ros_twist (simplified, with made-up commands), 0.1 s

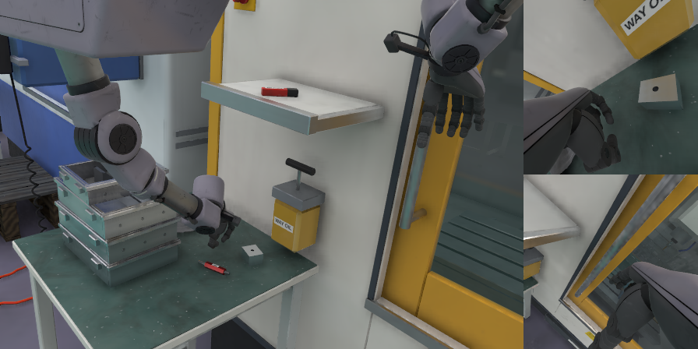R 446 -292 456, 0 0 -100, 100 0 0, 96, tips 15 -12 123, 26 105 124, 5 106 125, -16 106 122, -40 102 103. L 451 208 21, -6 16 -99, -95 -30 1, 7, tips 15 -30 109, 22 -62 109, 5 -43 73, -11 -40 65, -27 -38 59. Base. Camera -334 -521 661, 74 56 -37, 63 -77 8

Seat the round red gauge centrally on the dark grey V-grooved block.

right_twist: {linear: {x: 0.000, y: 0.000, z: 0.000}, angular: {x: 0.00, y: 0.00, z: 0.00}}
right_gripper: {position: 0.096}
right_thumb: {thumb_x: 0.000, thumb_y: 0.000, thumb_z: 0.000}
right_index: {index_x: 0.000, index_y: 0.000, index_z: 0.000}
right_middle: {middle_x: 0.000, middle_y: 0.000, middle_z: 0.000}
right_ring: {ring_x: 0.000, ring_y: 0.000, ring_z: 0.000}
right_little: {little_x: 0.000, little_y: 0.000, little_z: 0.000}
left_twist: {linear: {x: 0.001, y: -0.002, z: 0.049}, angular: {x: 0.00, y: 0.00, z: 0.00}}
left_gripper: {position: 0.017}
left_thumb: {thumb_x: 0.000, thumb_y: 0.000, thumb_z: 0.000}
left_index: {index_x: 0.000, index_y: 0.000, index_z: 0.000}
left_middle: {middle_x: 0.000, middle_y: 0.000, middle_z: 0.000}
left_ring: {ring_x: 0.000, ring_y: 0.000, ring_z: 0.000}
left_little: {little_x: 0.000, little_y: 0.000, little_z: 0.000}
cmd_vel: {linear: {x: 0.000, y: 0.000}, angular: {z: 0.00}}
